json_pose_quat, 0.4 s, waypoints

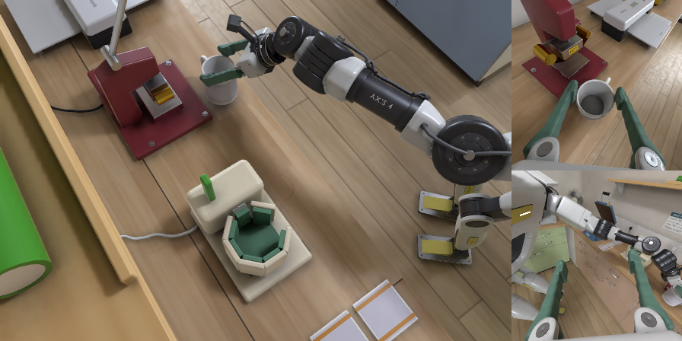R 447 -120 400, -10 95 -29, 95 18 26, 124. L 926 58 120, 75 -16 -65, -21 -98 0, 78. Camera 715 630 869, 9 -40 -91, -98 -19 -1
{"right": {"position": [0.447, -0.120, 0.400], "rotation": [0.386, -0.449, -0.664, -0.456], "gripper": 0.124}, "left": {"position": [0.926, 0.058, 0.120], "rotation": [0.043, 0.902, -0.098, 0.418], "gripper": 0.078}}

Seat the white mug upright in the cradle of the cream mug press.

{"right": {"position": [0.446, -0.119, 0.400]}, "left": {"position": [0.815, 0.168, 0.149], "rotation": [0.085, 0.888, -0.185, 0.413], "gripper": 0.068}}
